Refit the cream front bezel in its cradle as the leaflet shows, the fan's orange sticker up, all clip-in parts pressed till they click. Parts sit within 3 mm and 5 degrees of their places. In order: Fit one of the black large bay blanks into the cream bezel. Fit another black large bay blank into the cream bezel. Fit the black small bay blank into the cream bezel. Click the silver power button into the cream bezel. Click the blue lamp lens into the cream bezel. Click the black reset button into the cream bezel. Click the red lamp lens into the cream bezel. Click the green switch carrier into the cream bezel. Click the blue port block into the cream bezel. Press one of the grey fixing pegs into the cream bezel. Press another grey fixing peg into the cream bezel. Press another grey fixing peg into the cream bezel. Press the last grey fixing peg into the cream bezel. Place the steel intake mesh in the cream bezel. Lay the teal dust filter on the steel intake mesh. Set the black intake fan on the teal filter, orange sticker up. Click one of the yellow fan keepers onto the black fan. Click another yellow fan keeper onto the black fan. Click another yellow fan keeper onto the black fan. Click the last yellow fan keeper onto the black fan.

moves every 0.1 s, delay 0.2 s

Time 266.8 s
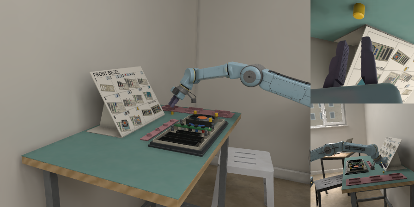C513 R517584595444583497532518407020e608536544

R499499500489522500500
R499498500493526496503
R500497501496529492500
R500498502499528488500
R501497503500526487500
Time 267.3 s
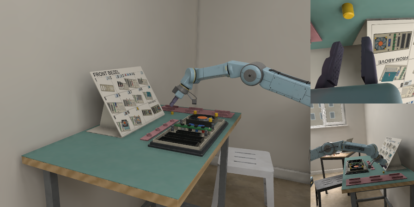C513 R516582595444583502492497400028e608534542

R501503501500520489500
R501510500500512493500
R500512500500506496500
hold
hold
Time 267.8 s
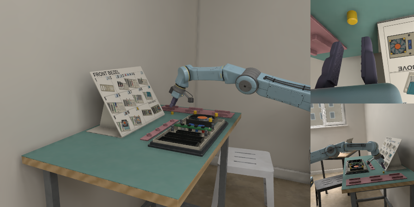C513 R516584595463591519456501410028e601541537

R501500500
hold
R500501499
R501508500
R501514500
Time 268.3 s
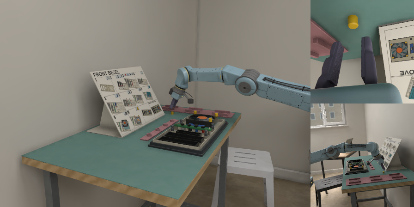C513 R517585595464591519456501410028e600543537

R501515500
R501512500500500500492
R501509501
R500507502500500500475
hold
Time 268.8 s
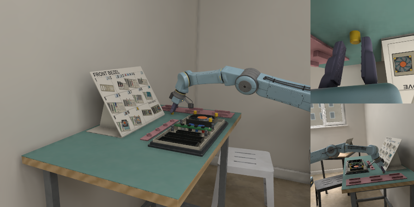C513 R517592596464591519456501410020e600542535

hold
hold
hold
hold
R500499500
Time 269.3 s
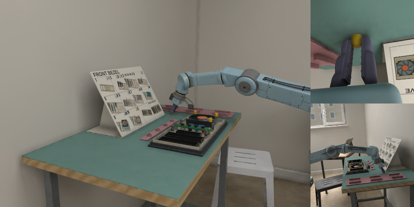C513 R517593596464591519456501410013e600543536

R500490500
R503480497500499498500
R511476485498496494500
R519477472495493489500
R526481461494491485500
R531485456493489483500
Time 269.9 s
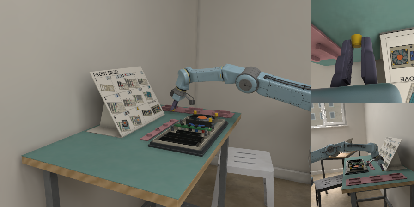C513 R520585592468594516459502409013e601534532

R531486452494487483500
R529486453496485485500
R526486451498484488500
R522486450499483492500
R514488448499480500500
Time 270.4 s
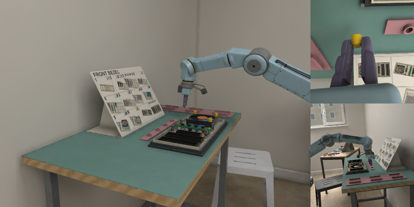C513 R534577570492600503479501402013e603517520

R505489449499478509500
R493491451498478518500
R484495457496480523500
R483504468495486521500
R487512478496490516500
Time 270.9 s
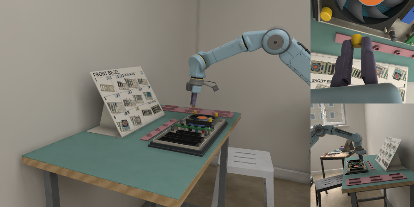C513 R538571541479598497520501402013e617494505

R493518489497495509500
R498519498
R499512501
hold
R500500500
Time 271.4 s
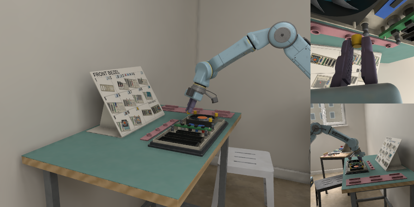C513 R533577533462592488532501405013e619494508

hold
R500501500
R499504501501500501500
R499508502
R499510501501500501500
R500510500e496503499
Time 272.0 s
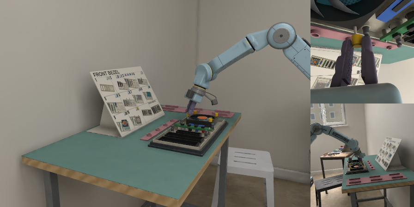C513 R533579533461591489532502405013e618494509

R500510500e496504499
R500509500e496504501
R500510500
hold
hold
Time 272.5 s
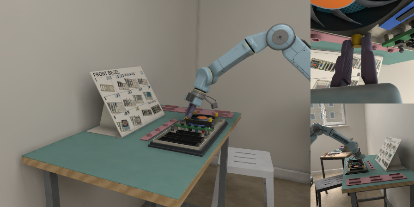C513 R533582533459591490532503405013e617495509

R500504500
R500499500
R500498500
hold
hold
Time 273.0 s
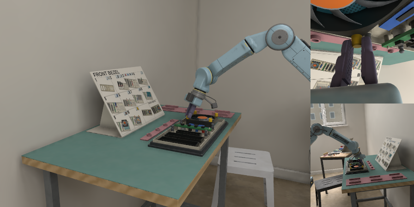C513 R533582533460591489532503405013e617495509

R500499500
R500500500500500500510
R500501500500500500507
hold
hold
R500499501
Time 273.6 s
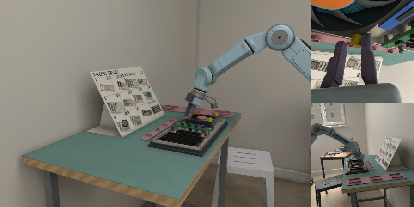C513 R533582533461591489532503405020e617495509

R500490500
R502479499500500500511
R509469496
R518467493500500500522
R531469490
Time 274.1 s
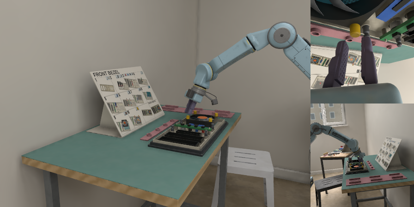C513 R534575533461591489532503405029e621492507

R541473487500500500513
R545475486
R546474486500500500517
R544475486
R541477487500500499511
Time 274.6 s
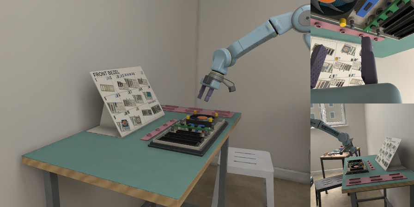C513 R553561526460591489532503405057e637479501

R533482489
R524487493
R512494496
R504498499
hold
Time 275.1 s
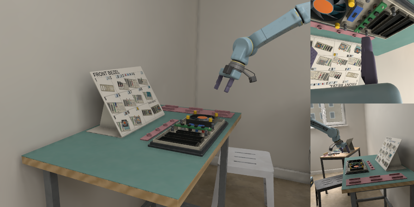C513 R571550521460591490531503405072e658470494

hold
hold
hold
hold
hold
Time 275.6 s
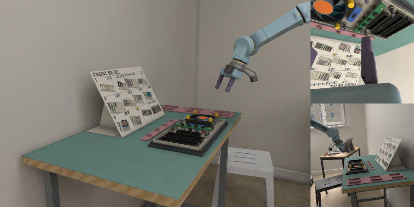C513 R571550521460591489531503405072e658470494

hold
hold
hold
hold
hold
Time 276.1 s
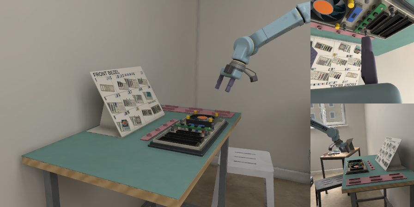C513 R571550521461591489531503405072e658470494

done
